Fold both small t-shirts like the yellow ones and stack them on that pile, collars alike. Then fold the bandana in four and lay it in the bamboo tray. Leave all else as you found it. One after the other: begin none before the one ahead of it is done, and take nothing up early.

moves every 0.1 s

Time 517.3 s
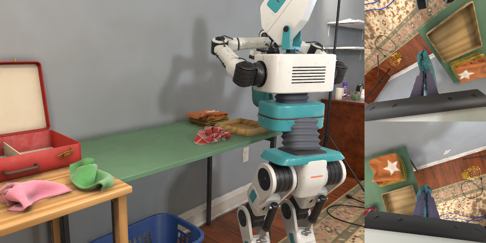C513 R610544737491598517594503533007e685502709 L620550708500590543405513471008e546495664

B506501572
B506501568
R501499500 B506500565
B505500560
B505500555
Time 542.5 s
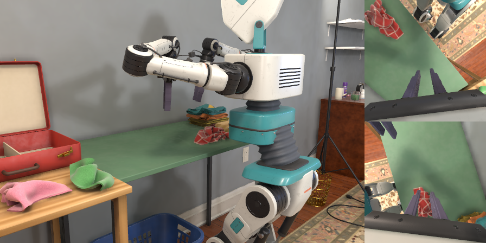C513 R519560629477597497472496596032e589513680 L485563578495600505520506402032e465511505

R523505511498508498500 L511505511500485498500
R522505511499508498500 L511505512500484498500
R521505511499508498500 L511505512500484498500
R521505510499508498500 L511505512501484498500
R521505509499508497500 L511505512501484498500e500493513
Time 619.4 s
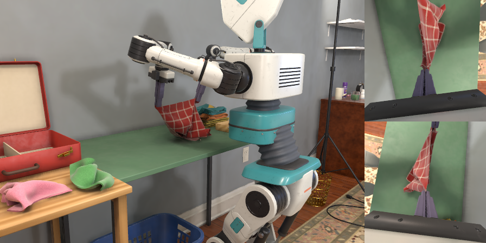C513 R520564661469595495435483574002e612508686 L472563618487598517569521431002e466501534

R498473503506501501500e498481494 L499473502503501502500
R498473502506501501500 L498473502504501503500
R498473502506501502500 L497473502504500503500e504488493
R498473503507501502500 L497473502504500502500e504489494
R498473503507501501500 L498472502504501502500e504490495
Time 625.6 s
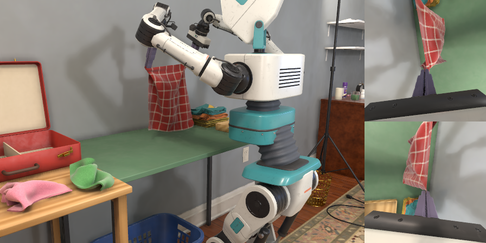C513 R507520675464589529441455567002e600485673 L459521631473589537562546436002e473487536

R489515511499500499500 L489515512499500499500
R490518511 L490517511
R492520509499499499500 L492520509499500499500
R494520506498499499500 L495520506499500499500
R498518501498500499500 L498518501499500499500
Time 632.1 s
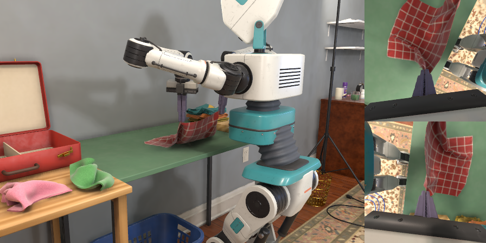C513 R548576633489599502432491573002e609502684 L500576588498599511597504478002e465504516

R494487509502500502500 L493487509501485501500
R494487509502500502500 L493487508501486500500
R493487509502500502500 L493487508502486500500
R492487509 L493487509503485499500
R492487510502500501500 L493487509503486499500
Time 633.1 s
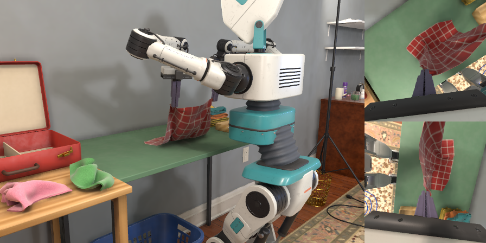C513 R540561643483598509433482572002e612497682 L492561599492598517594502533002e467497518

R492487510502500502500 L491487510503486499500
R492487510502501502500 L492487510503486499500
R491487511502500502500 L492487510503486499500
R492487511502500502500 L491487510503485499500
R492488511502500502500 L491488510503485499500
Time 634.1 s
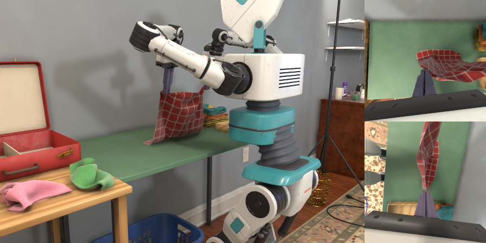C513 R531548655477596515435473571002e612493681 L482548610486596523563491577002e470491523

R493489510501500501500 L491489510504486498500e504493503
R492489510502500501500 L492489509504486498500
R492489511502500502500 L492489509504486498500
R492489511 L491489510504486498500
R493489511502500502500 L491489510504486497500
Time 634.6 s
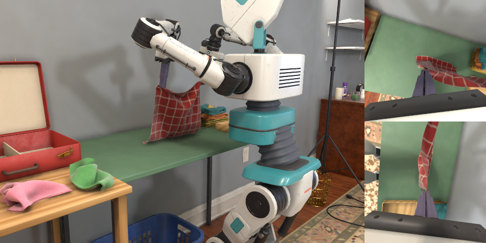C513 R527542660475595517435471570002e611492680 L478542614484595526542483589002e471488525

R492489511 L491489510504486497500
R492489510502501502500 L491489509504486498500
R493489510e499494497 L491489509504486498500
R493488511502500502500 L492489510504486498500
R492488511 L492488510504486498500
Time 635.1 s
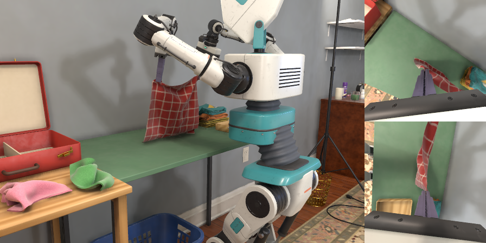C513 R523535667472594520437466570002e610490678 L473535620482594528513474596002e473485528

R492489511502500501500 L491488510504486498500
R492488511502500502500 L491488510505486497500
R492488510 L491488510505486496500
R492488510502500502500 L491488510505486496500
R493488511 L491488510505485497500
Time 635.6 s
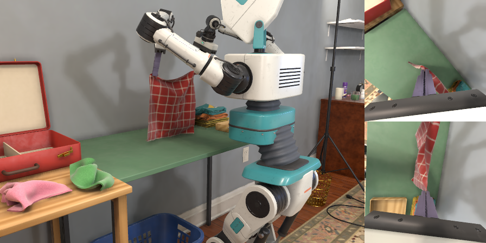C513 R518529673470593523437463569002e607489677 L468529626480593531486466593002e475483532

R493487511502500501500 L492488510505485497500
R493487511501500502500 L492487509505486497500e506493507
R492488511502500502500 L491488509505486496500e506493507
R492488512 L491488510505486496500
R493488512502500501500 L491487510505486497500
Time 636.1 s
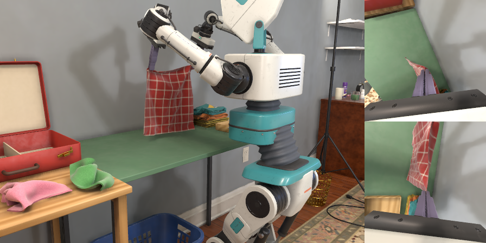C513 R514522679468591525438460568002e605487675 L463522631478592533459460582002e477480536

R493488511502500502500 L491487510505485497500
R493488510 L492488509505486497500
R495492507 L495493505503492498500
hold
hold
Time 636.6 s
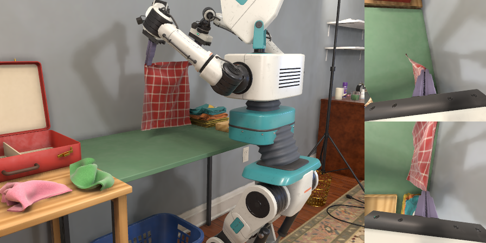C513 R511517683467590526439458567002e603486674 L460517635475591534443458570002e479478540

L500500500
hold
hold
hold
hold
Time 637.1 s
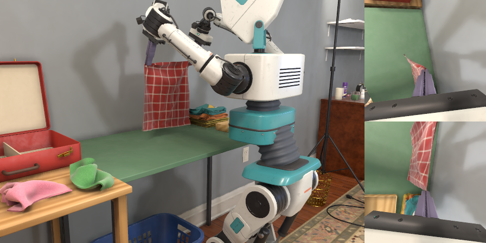C513 R511517683466590527439458567002e603486674 L460517635475591535443458570002e479479540

hold
hold
hold
hold
hold
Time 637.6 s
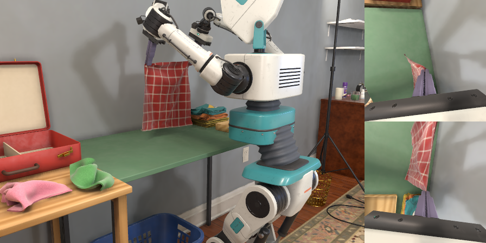C513 R511517683466590527439458567002e603486674 L460517635475591534443458570002e479479540

hold
hold
hold
hold
R503507502499500499500 L501507501498499499500
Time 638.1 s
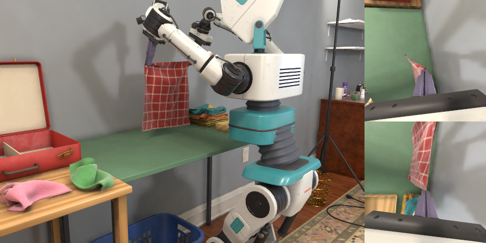C513 R511517683466590527439458567002e603486674 L460517635475591534443458570002e479479540

R505513503497500498500 L502513502497499497500
R506516504496501497500 L503516503497500497500
R507516503496501497500 L503515502497500497500
R509515500497500497500 L506515499497501497500
R511515496498500497500 L510515496497501498500
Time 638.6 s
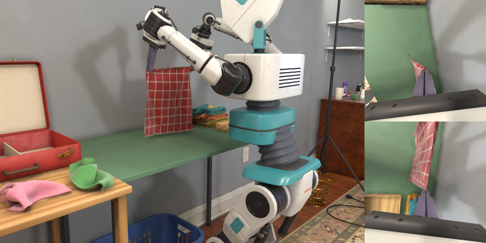C513 R515525684471593521437465570002e604489677 L462525635480594529441465573002e478481543

R512515493498500498500 L513515492497501498500
R513514490497500498500 L514514490497501498500
R513513489497500498500 L513513489498501498500
R513512489498500498500e510501503 L512512488498501498500
R513511488498500498500 L512511487498501498500
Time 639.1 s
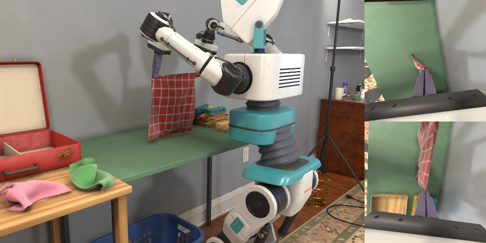C513 R522533679474595517436470571002e610492679 L469533630484595525442470575002e476482539

R513510487498499498500 L513511487498501499500
R513511487498500498500 L513511487497501499500
R513511487498500498500 L513510487497501498500
R513510487498500498500 L513510487498501498500
R512510487498500498500 L513511487498501498500
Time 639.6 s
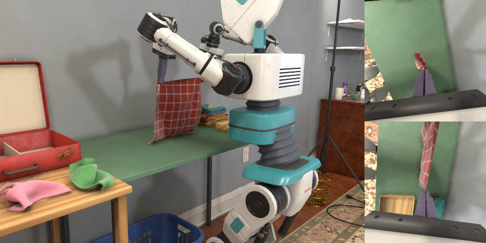C513 R529539672477596514435474572002e614494681 L476539623486597522442474577002e475483534

R512511487 L512511487
R511512488499500499500 L511512487498501499500e499500491
R511512488498500498500 L511512488498502499500e500500492
R511512488 L511512489498501498500
R511512488498500498500 L510512488498501498500
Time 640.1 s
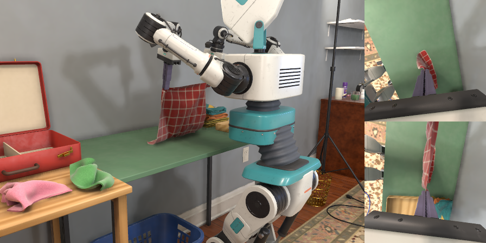C513 R535545665480597512435478572002e618496682 L482545616489597519444478579002e474484530

R511512488 L511512488
R511513489498499499500 L511513489498501499500
R511513489498500499500e506502501 L511513489498501498500
R510513489498500498500 L511513489498501498500
R510513488 L510513488498501499500
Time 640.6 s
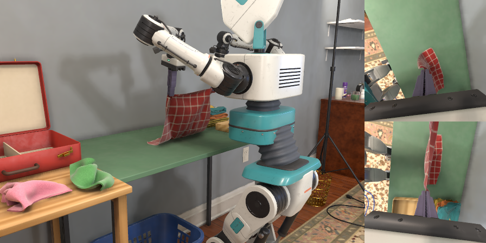C513 R541552659482598509434481573002e621498683 L488552610492598517445481581002e473486527

R511514488498500498500 L510514488498501499500
R511514489498500498500 L511514488498501498500
R511515489498500498500 L511515488
R511515488498500498500 L511515488498501498500
R511516488498500498500 L511515488498501498500
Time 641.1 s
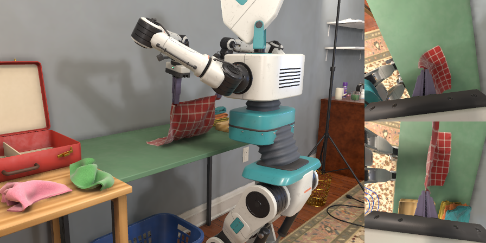C513 R547560652485599506433486573002e622501684 L494560603494599514446485583002e471488524

R511516488498500499500 L511516488498501498500
R511516488498500499500 L511516488498501499500
R511515488498499498500 L511516488498501499500
R511515489498499498500 L511515489498501498500
R510515489498500498500e502502501 L510515489498501498500
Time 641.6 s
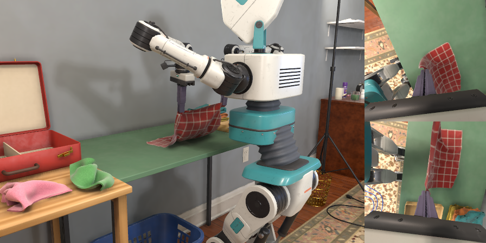C513 R552568646488599503433489573002e624504685 L499568598496599511447489584002e470491523

R510515489498500498500 L510515489498501498500
R510514489498500499500 L510515489
R510515490498500499500 L510514490499501499500e500501499
R510514490498500499500 L510514490498501499500
R509514490499500498500 L509514490
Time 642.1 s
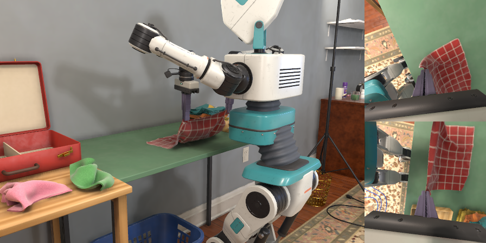C513 R558576641490600500432493573002e625507686 L505576592499600508448493585002e469493523

R509514490499500498500 L509514490499501498500
R509514490498500498500 L509513490499501498500
R509513491 L509513490498501498500
R509513491499500499500 L509513491
R509513491498500499500 L508514491498500499500
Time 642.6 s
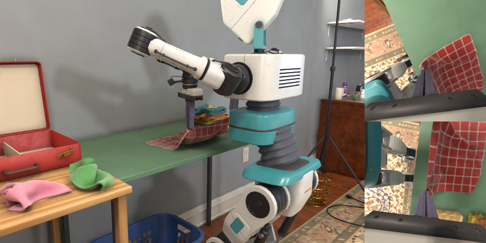C513 R563585635493600498432497574002e623510687 L510584586502600505449497586002e468495523

R508513491498500499500 L508514491498501499500
R508512491498500499500 L508512492
R504507495 L505507495499500499500
R502503498 L502502498500500499500
R500501500500500499500
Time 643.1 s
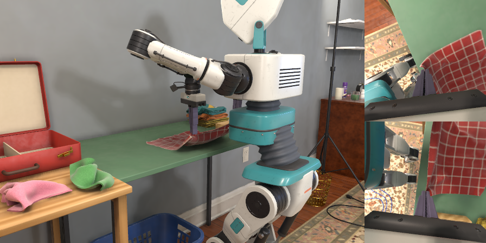C513 R567589631494600495432500574002e623512687 L513589582504600503450499587002e467497525

R500500500
hold
hold
hold
R504500496498500498500e500498500 L504501495497500498500
R508501491496500496500e499498500 L508501491495500496500
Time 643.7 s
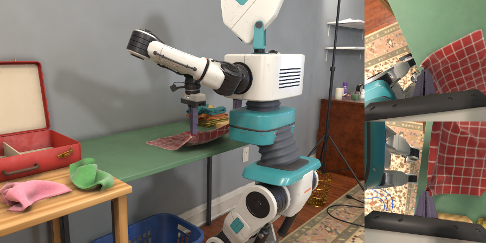C513 R567589631496600494432502574002e622512687 L514589582505600502450501587002e467497525

R509502489495499495500 L509502489495500495500
R509502489494499495500 L509502489495500495500
R509501490494500495500 L509502489494500495500
R509501490494500495500 L510501489494501495500
R509502489494499495500 L510501489494501495500
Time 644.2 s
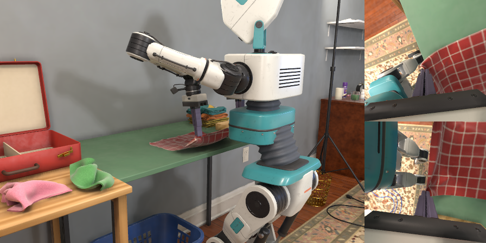C513 R572590625505599484433515572002e622514688 L519590576514599492451514586002e466500525

R509502489495499495500 L509502490495500494500
R509501490495500495500 L509502490495500494500
R509501491495500495500 L508501490495500495500
R506501494 L505501494
R502500498499500499500 L502501497498500499500
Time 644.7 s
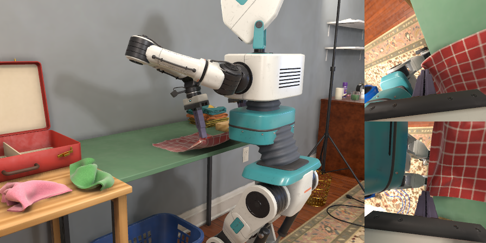C513 R577591620513596476434527570002e621516688 L523591571522596484453525585002e465502525

L500500499
hold
hold
R496495504 L497495504501499501500e502493499
R492489508501500501500 L493491507501499502500
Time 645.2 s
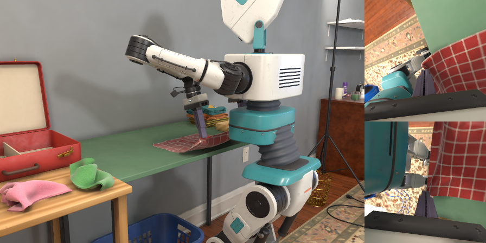C513 R576590621513596476434527570002e621515688 L523590571522596484453525584002e465501526

R490487509 L491489508501499502500
R490487509501500501500 L491489509501499501500
R490488510502500501500 L491490509501498501500
R490489510 L491492508501498502500
R489490509501500501500 L491492509502499502500
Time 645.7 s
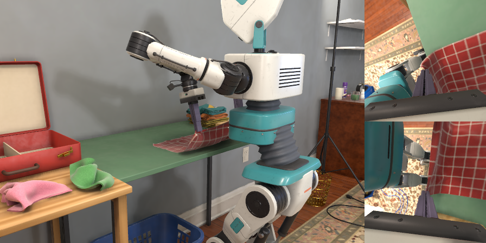C513 R570583626511597478433524571002e621512688 L518585576520597486449522583002e466498524

R489491509501500501500e499493499 L491493509501499502500
R489493510502500501500e498493499 L491495509501499502500
R490495511501500501500e499496499 L491496509501499501500
R489496510501500501500 L490497509501498501500
R489496510 L490498509500498501500
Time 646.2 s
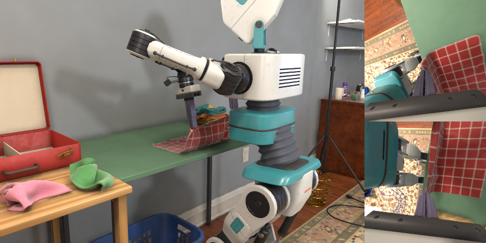C513 R564580631509597480433521571002e620510687 L513582581518598489447519583002e467497524

R489496511500499500500 L490498510500498500500
R489497511 L490498510500498500500
R488498511 L490499509
R488498511 L490499509499498501500
R489498511500499501500 L490499510
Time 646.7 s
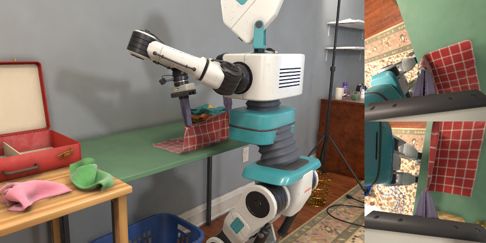C513 R558578637510597480432521570002e618510687 L507581586517598489444519581002e467498527

R489498511 L490499510500498500500
R488499511 L489499510500498500500
R488500511 L489499510500498501500
R488501511 L490501510499498500500
R489501512500499499500 L490502510498498500500
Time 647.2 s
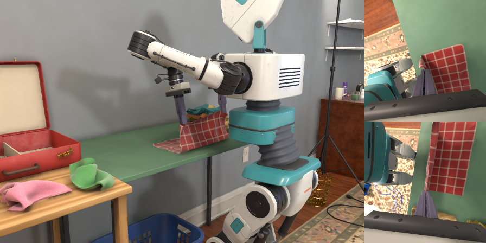C513 R552578643509597480432521570002e615511687 L502581592518598488441520578002e466498530

R488502512499499498500 L490503509498498500500
R488504511 L490504510498499500500
R488506511499500499500 L490505510499499499500
R488506512499499499500 L490505510499498499500
R488507512499499498500e489501498 L490506509498498500500
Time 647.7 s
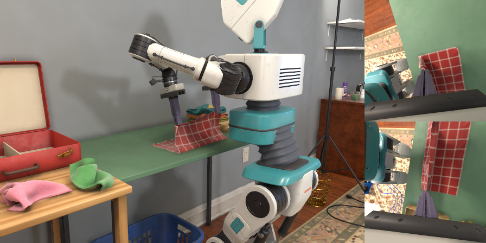C513 R545580650512597478431525568002e609513686 L496583597519597486439523576002e466500536

R489508511 L490507509498498500500
R489507510500500499500 L491507509498498500500
R490507509499500499500 L491506509498498499500
R490508509499499499500 L492507509498499499500
R490508509499499498500 L492507508498499500500
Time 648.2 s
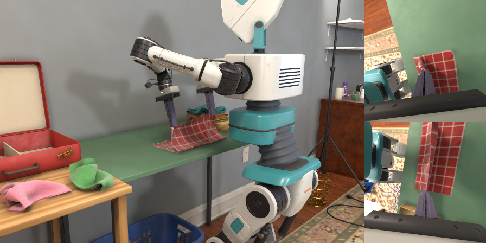C513 R540583655515596476432528567002e603515685 L491586602521596482437527573002e467503542

R491509509 L492508508498499500500
R491509509500500499500 L491508508499499500500
R491510508500499499500 L492509508499498500500e502503511
R492511508499499498500 L493510507498498500500
R492511508499499498500 L493510507498499499500
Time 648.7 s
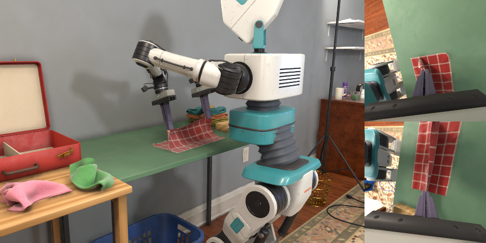C513 R534589660519595475432531566002e596518683 L487591606522595479436531570002e468506549

R492512507 L493510507498499499500
R493512507500500498500 L493510506
R493511507499500498500 L494510506499499500500
R493512506 L494510506498498500500
R493512506500499499500 L495510505498499500500
